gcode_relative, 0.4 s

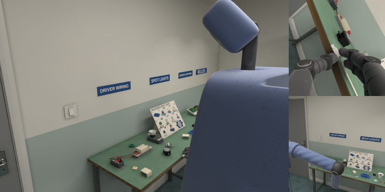R 658 -470 808, 80 57 -19, 45 -35 82, 6, tips 0 -8 175, 15 13 178, -15 27 178. Base. Camera -215 597 1584, 77 -60 -22, -62 -79 -2

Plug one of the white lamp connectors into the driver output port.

G91 G1 X6.2 Y-19.1 Z82.7 A2.0 B5.2 C3.7 S0.0
M100 (thumb) 0.0 -5.8 2.4
M100 (index) 0.0 -4.3 -2.4
